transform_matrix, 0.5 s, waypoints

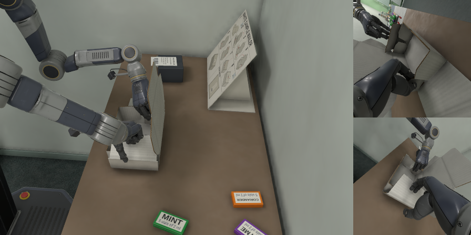R 507 -132 115, 17 9 -98, 8 99 10, 56, tips 15 11 124, 24 83 125, 6 82 125, -10 40 66, -21 39 60. L 545 123 46, 45 -1 -89, 2 100 0, 0, tips 14 -37 124, 22 -50 126, 5 -48 125, -10 -43 56, -22 -42 51. Base. Camera 667 -942 895, -2 78 -62, 100 5 4
right matrix: -0.982 0.077 0.174 0.507 0.093 0.992 0.089 -0.132 -0.165 0.104 -0.981 0.115; gripper: 0.056; thumb: 0.015 0.011 0.124; index: 0.024 0.083 0.125; middle: 0.006 0.082 0.125; ring: -0.010 0.040 0.066; little: -0.021 0.039 0.060
left matrix: -0.893 0.020 0.449 0.545 0.019 1.000 -0.006 0.123 -0.449 0.003 -0.894 0.046; gripper: 0.000; thumb: 0.014 -0.037 0.124; index: 0.022 -0.050 0.126; middle: 0.005 -0.048 0.125; ring: -0.010 -0.043 0.056; little: -0.022 -0.042 0.051
base: 0.000 0.000 0.000

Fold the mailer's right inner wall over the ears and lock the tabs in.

right matrix: -0.977 -0.009 0.211 0.507 -0.007 1.000 0.012 -0.097 -0.211 0.011 -0.977 0.091; thumb: 0.015 0.011 0.125; index: 0.024 0.083 0.126; ring: -0.010 0.040 0.065; little: -0.021 0.039 0.059
left matrix: -0.898 0.020 0.439 0.545 0.020 1.000 -0.006 0.124 -0.439 0.003 -0.898 0.042; thumb: 0.019 -0.067 0.110; index: 0.019 -0.033 0.118; middle: 0.005 -0.037 0.119; little: -0.021 -0.041 0.051
